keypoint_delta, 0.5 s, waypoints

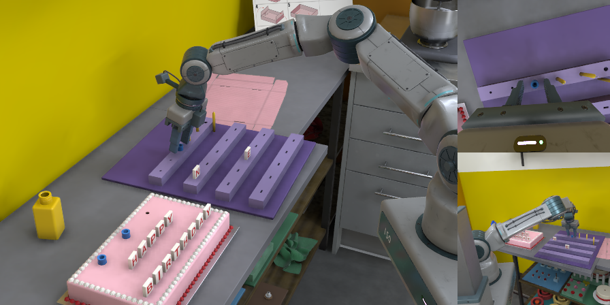R -120 753 1335, -22 97 13, 49 0 87, 42. Base. Camera 804, 0 50 86, 100 0 0

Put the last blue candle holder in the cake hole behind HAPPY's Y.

R500507500514501526485501474 B500500500
